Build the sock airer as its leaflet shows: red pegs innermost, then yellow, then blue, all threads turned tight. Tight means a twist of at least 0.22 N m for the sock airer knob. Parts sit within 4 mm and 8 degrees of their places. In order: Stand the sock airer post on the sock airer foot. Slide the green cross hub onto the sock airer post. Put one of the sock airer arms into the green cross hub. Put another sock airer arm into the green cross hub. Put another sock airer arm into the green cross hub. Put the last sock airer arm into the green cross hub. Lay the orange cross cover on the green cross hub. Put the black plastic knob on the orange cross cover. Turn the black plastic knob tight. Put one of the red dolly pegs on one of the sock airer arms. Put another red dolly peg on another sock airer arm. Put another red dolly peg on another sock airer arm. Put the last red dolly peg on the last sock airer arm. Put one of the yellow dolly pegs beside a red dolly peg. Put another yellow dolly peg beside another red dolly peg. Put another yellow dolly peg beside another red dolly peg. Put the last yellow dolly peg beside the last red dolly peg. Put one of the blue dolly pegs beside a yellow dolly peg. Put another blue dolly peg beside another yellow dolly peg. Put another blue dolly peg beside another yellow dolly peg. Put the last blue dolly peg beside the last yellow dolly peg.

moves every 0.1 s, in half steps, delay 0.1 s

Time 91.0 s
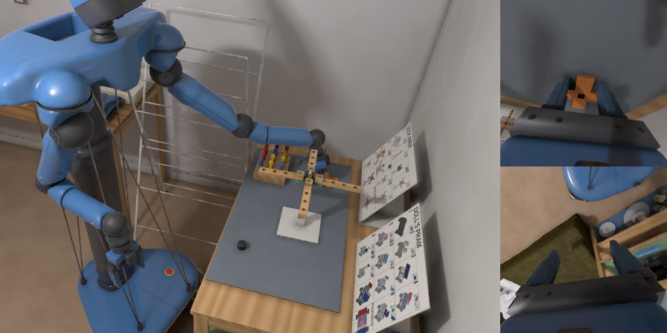C539 R420805474511599492558500581094e348746525 L602802611526597501494500600052e509729600

hold
L500500500500500500460
L500500500500500500470
hold
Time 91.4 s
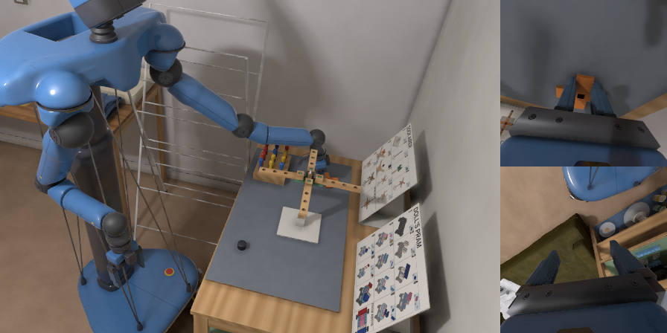C539 R420805474511599492558500581094e348746525 L602802611526597501494500600029e509729600

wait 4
R500498500 L500496500
R500490500e500488500 L500488500e498492500
R500478500e500476500 L500478500e498478500
R498466500e500464500 L500466500e498466500
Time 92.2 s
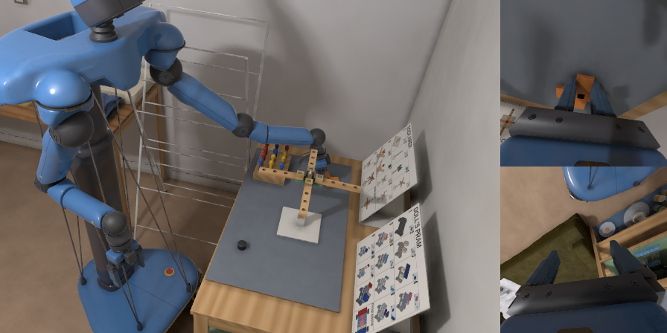C539 R420803474511599492558500581094e348745525 L602800611526597501494500600029e509728600

R498456500e500460500 L498456500e498464500
R500448500e500458500 L498446500e496464500
R500454500e500458500 L498452500e498462500
R500456500e500460500 L500458500e500460500
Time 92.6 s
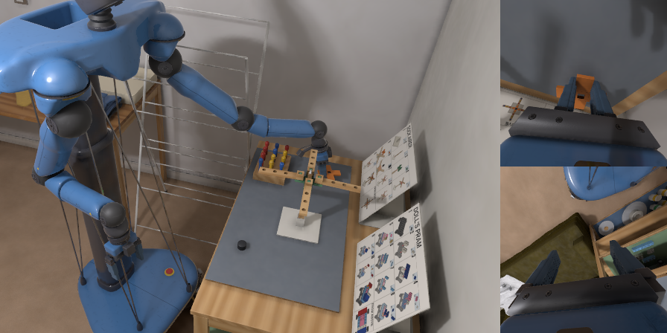C539 R420793474511599492558500581094e348737525 L602790611526597501494500600029e508720600

R500462500e500460500 L500462500e500460500
R500462500e500460500 L500460500e500460500
R500460500e500460500 L500460500e500460500
R500460500e500460500 L500460500e500460500
